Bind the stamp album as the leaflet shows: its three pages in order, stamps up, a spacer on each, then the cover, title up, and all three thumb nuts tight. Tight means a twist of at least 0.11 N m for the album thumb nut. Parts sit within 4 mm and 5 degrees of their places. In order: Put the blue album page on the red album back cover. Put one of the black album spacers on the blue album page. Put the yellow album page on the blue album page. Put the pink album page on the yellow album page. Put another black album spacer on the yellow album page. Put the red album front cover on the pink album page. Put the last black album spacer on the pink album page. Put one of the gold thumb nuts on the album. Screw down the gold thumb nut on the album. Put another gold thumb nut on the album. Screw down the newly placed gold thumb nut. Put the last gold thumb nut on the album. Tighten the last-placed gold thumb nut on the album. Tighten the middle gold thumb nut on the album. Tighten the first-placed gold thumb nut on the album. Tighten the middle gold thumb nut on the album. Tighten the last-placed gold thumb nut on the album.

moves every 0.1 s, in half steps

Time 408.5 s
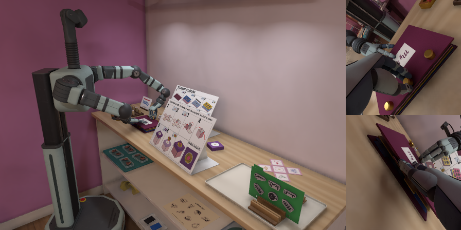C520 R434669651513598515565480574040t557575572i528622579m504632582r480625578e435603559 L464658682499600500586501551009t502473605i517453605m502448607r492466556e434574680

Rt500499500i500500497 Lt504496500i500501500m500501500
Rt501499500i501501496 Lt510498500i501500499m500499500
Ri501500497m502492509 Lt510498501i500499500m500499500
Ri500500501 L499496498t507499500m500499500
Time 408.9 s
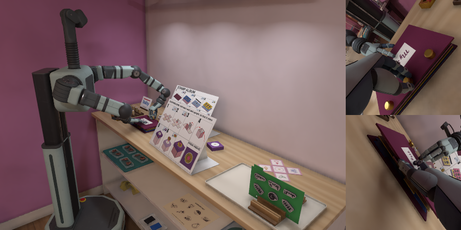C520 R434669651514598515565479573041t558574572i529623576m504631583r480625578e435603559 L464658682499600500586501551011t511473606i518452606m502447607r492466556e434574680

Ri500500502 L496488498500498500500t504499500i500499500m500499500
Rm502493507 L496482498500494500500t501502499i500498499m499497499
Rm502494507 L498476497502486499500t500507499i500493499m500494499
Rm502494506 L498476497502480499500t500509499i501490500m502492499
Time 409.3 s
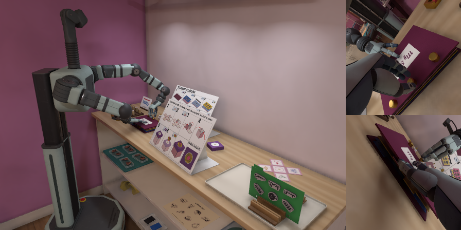C520 R434669651514598516565479573041t558573572i529623578m504631583r480625578e435603559 L464654682500600501582500557019t513477605i518447605m502442606r492466556e434570681

Rm502494506 L501480492500472500500i501491500
Rm502495505 L506488485498466501500i502495500m503497499
Rm502495504 L515494474500462500500t500501500i501498500m502501499
Rm502496503 L524496462500458500500
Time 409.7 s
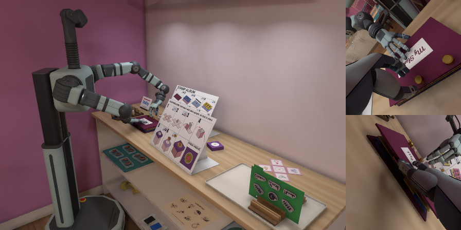C520 R434669651514598515565479573041t558573572i529623578m504631583r480625578e435603559 L467652678499600501566500575030t513482605i520440605m505439605r492466556e433567683

Rm502497502 L528498454500456500500
Rm503498501 L531498454500454500500m500501500
Rm502498500 L527498459499456498500
Rm502499500 L520500467499456498500
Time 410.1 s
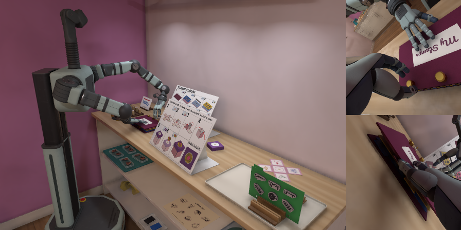C520 R434669651513598515565480574042t558574572i529623577m505633580r480625578e435604559 L473653669499600500538500593029t513482605i520440605m505440605r492466556e433564683

Rm502497501 L511502479502460499500
Ri500499502m502497503 L503502488502464499500
Rm502497504 L498508494500470500500
Ri500498503m501497505r501499502 L498512497499476498500
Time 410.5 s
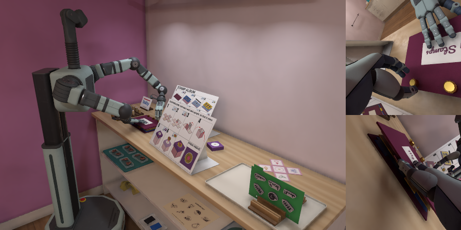C520 R434669651513598515565480574042t558573572i529624576m505633579r480625577e435604559 L474654667499600501516500599029t513482605i520440605m505440605r492466556e432560682

Rm501496506 L497518500500482500500
Rm501495507r501498502 L497518500500490500500
Ri500498503m501495508 L499516498500496500500
L499512498
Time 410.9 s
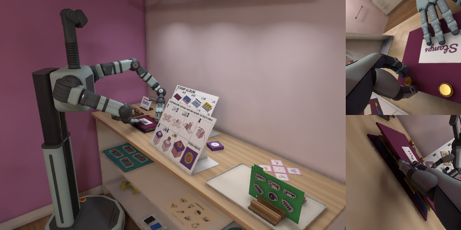C520 R434669651513598515565480573042t558573572i529623578m505633580r481624578e435604559 L474658667499600500507500600029t513482605i520440605m505440605r492466556e432561683

Ri500498503 L499506498
Rm501494507r500499502
hold
Rm501494507
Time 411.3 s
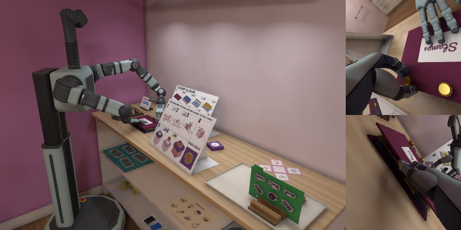C520 R434669651513598515565480573042t558573572i529623578m505633581r481624579e435604559 L474658667499600500507500600029t513482605i520440605m505440605r492466556e432562683

Ri500498502
Lt500493500i498504501m498505501
Ri500498502 Lt500491500m498504501
Ri500499500m501494507 Lt500490500i499504500m498504501
Rm501494507 Lt501490499i500505500m500505500
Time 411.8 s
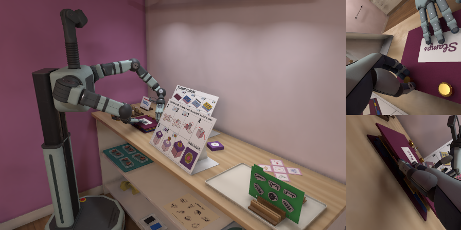C520 R434669651513598515565480573041t558573572i529622579m505632582r481624579e435604559 L474658667499600500507500600016t513473605i518444606m503444606r492466556e432562683

Ri500499499 Lt501492499i500505500m500506500
Rm501494507 Lt501488498i500505500m500506499
Ri500500499 Lt501486497i500504499m500507498
Ri500501497r500499500 Lt500484496i499506499m500507498
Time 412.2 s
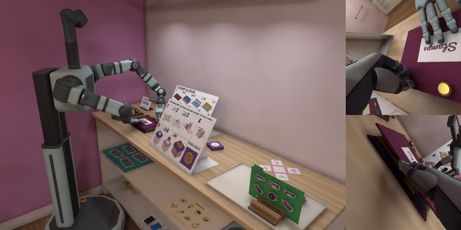C520 R434669651513598515565480573041t558573572i529622579m505632582r481624579e435604559 L474658667499600500507500600010t514470605i518448606m503447607r492466556e432562683

Ri501501496 Lt500483495i499508498
Ri501502496m501494508 Lt499484495
Rt499501500i501502495 Lt497485495i499508497
Rt500500501i501502495r500499502 Lt496487495
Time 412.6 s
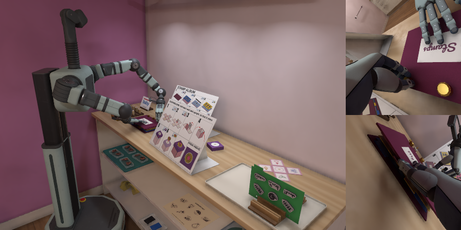C520 R434669651513598515565480574042t558574573i529623577m505633581r481624578e435604559 L474658667499600500507500600007t513469606i517451606m502447607r492466556e432562683

Ri501502495
Ri500500499
Ri500499501r500500501
Rt500500499m501493509
Ri500501499 Lt497493497i501500500
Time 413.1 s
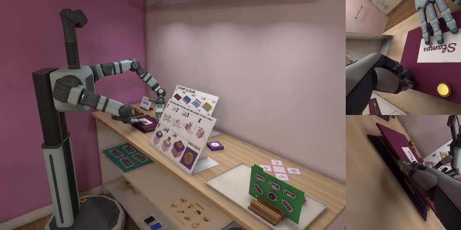C520 R434669651513598515565480573041t558573573i529622579m505632582r481624579e435604559 L474658667499600500507500600008t512470606i517451605m502447607r492466556e432562683

Lt497489495
Rm501493508 L500498497500504500500t498485493i502500500
Ri499500500 L500498497500524500500t498481492i501501499
L500498497500550500500t499478490i500502499
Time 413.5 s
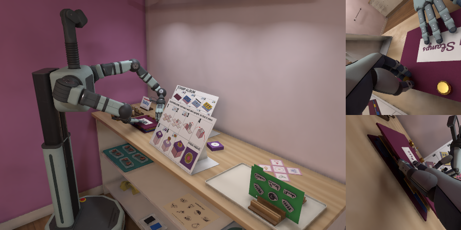C520 R434669651513598515565480574042t558573572i529623577m505632581r481624579e435604559 L474658667499600500513500599008t512469604i519450605m502447607r492466556e432564683

Ri500499501m501492509 L502498496500570500500t499475489i498503499
L502498496500582500500
L500496497500588500500
Rm502492509r501500500 L499496496500586500500t490498499e512558463
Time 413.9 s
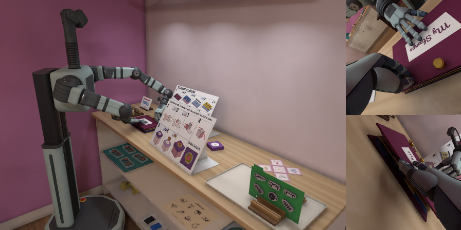C520 R434669651513598515565480573042t558573572i529623578m504632581r480624579e435604559 L475658668499600500564500577005t518465604i518448606m501446607r492466556e434577679

L499496496502578499500t487499499i500508498
Ri500499501 L501496494502566499500t485501500i500509498
Rr500500499 L501496494500540500500t484499498
Lt486492496
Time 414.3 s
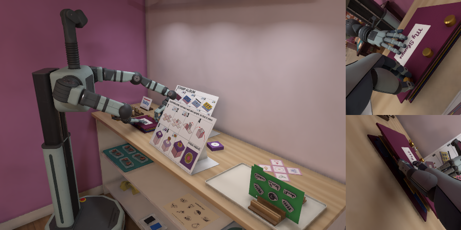C520 R434669651513598515565480573041t558573572i529623578m505632582r481624579e435604559 L475658667499600500591501542009t507472605i518452606m502448607r492466556e436583673

Lt493485494i499506498
Ri500500501r500501498
Rm502492509r500501497 Lt508491498i499498500
Rr500501497 Lt507495499m501504499
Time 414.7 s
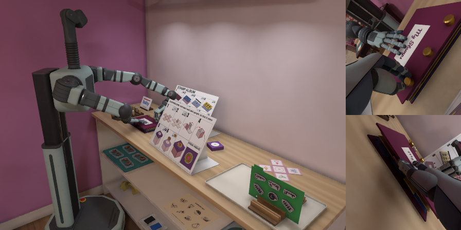C520 R434669651514598515565480573041t558573572i529623578m505632582r481624579e435604559 L475658667499600500591501541000t497461600i518451606m502449607r492466556e436583672

Rr500501496 Lt502502501i500500499m500501500
Rr499501496 Lt498505501i500503499m500499500
Rr499501498 Li500502500
Rr500501500 Lt499505501m500499499
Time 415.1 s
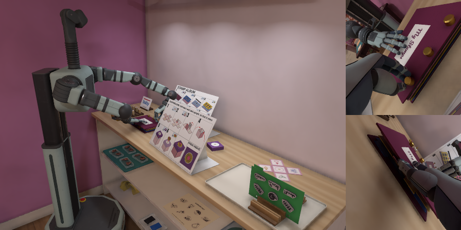C520 R434669651513598515565480573042t558573572i529623578m505632581r480625576e435604559 L475658667499600500591501541003t497464601i518449606m503448607r492466556e436583672

Rm501492510r500499502 Lt500504501i500501500m500499500
Lt500505500i500499499m499497499
Ri499499501 Lt504509502i500495499m500494499
Lt510512503i501491499m501491499
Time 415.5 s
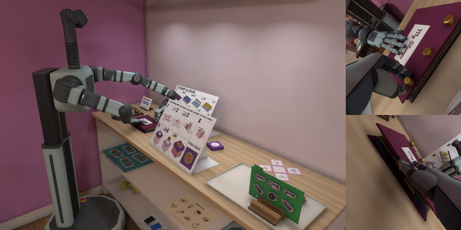C520 R434669651513598515565480573042t558573572i529623578m505632582r480624578e435604559 L475658667499600500591501541011t498470602i518447606m502445606r492466556e436583672

Lt511513502i501489499m502491499
Lt510512501i501490500m502491500
Lt506512500i501490500m502490500
Lt504512500i501490500m501490500
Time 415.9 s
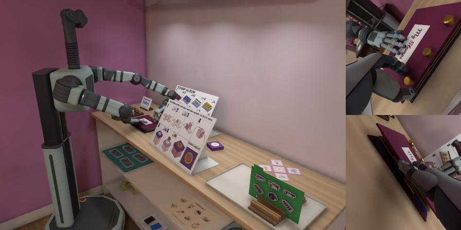C520 R434669651513598515565480573041t558573572i528623578m504632582r480624578e435604559 L475658667499600500591501541039t510485604i519434605m504433606r492466556e436583672

Rm502491510 Lt502512500i500490500m501489500
Ri500499501 Lt501511500i500489500m500489500
Lt501508500i500493500m500493500
Ri501500501 Lm500498500
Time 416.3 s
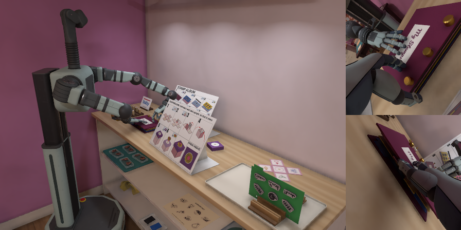C520 R434669651513598515565480573041t558573572i528622578m505632582r480624578e435604559 L475658667499600500591501541065t512499604i520421605m505420606r492466556e436583672

hold
hold
hold
L497496500
L497480500
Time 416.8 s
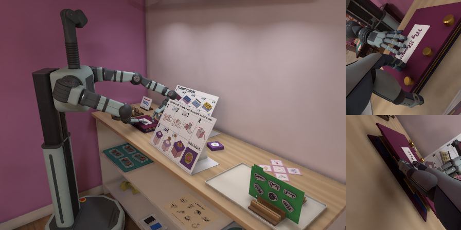C520 R434669651513598515565480573041t558573572i529623578m505632582r480624578e435604559 L475658667499600500591501541067t513501604i520421605m505420606r492466556e436583672

Rm502491510 L496460498
Ri500499501 L494442499502496499500
R496506495 L492436503500488497500
R496490495 L488446514499466496500
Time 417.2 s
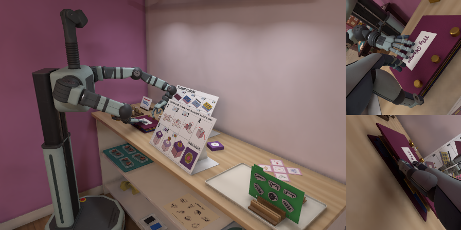C520 R434669651513598515565480573041t558573572i529623578m505632582r480624578e435604559 L475648668500600501590499544067t513501604i520421605m505420606r492466556e436573674

R496472495 L481462524497444492500
R494452489 L472472529496434491500
R493438478i500501499m500497503e502506476 L462472529497432490500
R489432453498500501500m499506494 L452470529499432488500
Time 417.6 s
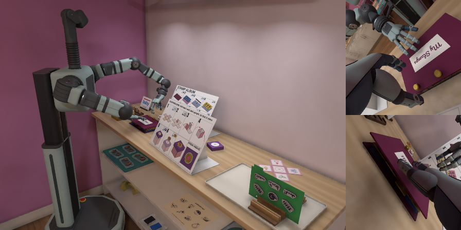C520 R434660649512598514565482574037t558573572i529622579m507624591r480624578e435604556 L470641674507600500562496579067t513501604i520421605m505420606r492466556e432556680

R488436431498500501500m498508491 L447466533501432484500
R486436422 L437462543501432482500
R486438422 L430462553501434482500
R488442428m500502497e523446480 L428464557501442482500
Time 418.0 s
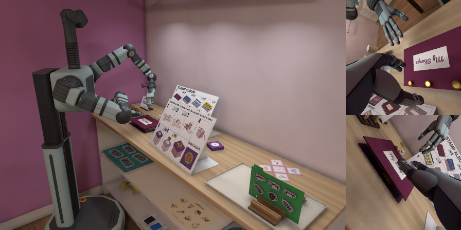C520 R431647634512598514564482574040t558573572i529623578m505630585r480624578e436604547 L459633683518598507516490598067t513501604i520421605m505420606r492466556e425536677

R492448436e532414483 L434468555501452484500
R496460448497502500500e529412488 L449474541500466487500
R495472461e518430491 L465482527501476492500
R496484478e509458496 L481490512
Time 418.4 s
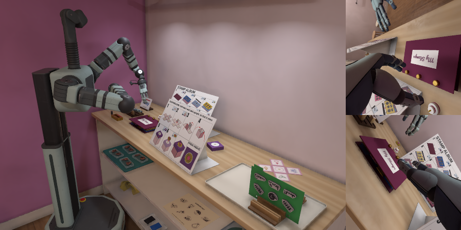C520 R430639624512598514564482574040t558573572i529623578m505630585r480624578e441588545 L449628693525596512489490599067t513501604i520421605m505420606r492466556e417527680

L491496502500496500500
hold
hold
L499498498
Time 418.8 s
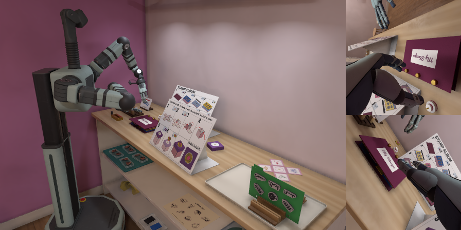C520 R430638623512598513565482574040t558573572i529623578m505630585r480624578e442586545 L448628694525596513485490598067t513501604i520421605m505420606r492466556e416527680

hold
R495498496
hold
R496500495
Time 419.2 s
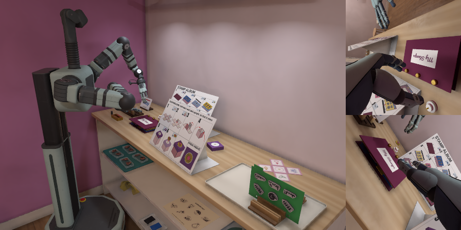C520 R430638622512598513565482574040t558573572i529623578m505630585r480624578e442586545 L448627694525596513485490598067t513501604i520421605m505420606r492466556e416527680

hold
hold
hold
hold
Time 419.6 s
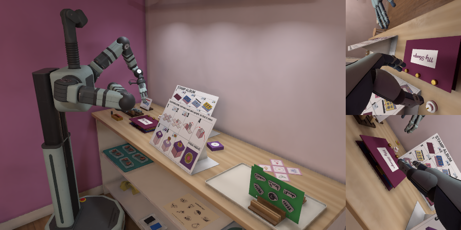C520 R430638622512598513565482574040t558573572i529623578m505630585r480624578e442586544 L448628694525596513485490598067t513501604i520421605m505420606r492466556e416527680

hold
hold
hold
hold
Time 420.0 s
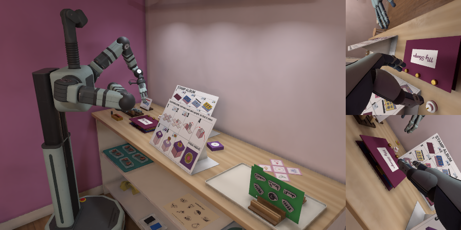C520 R430638622512598513565482574040t558573572i529623578m505630585r480624578e442586544 L448628694525596513485490598067t513501604i520421605m505420606r492466556e416527680

done
